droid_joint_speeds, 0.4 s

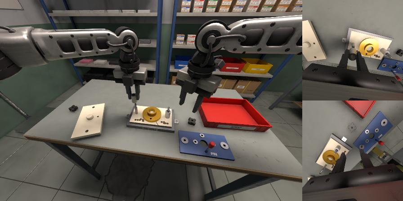R joints 117 37 -105 110 -69 85 -65, 394 -126 155, 0 0 -100, -72 -70 0, 43. L joints 106 25 -98 90 -76 90 -123, 462 83 138, 0 0 -100, -12 -99 0, 23. Torso joints 368. Base. Head 1 40. Camera 125 2 400, 76 2 -64, 2 -100 0

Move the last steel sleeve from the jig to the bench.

[-0.39, -0.50, 0.06, -0.58, -0.22, -0.09, -1.50, 0.61, -0.09, 0.48, -0.10, 0.15, -0.14, -0.06, -0.34, 1.00, 0.000, 0.000, 0.000, 0.000, 0.00, 0.00]
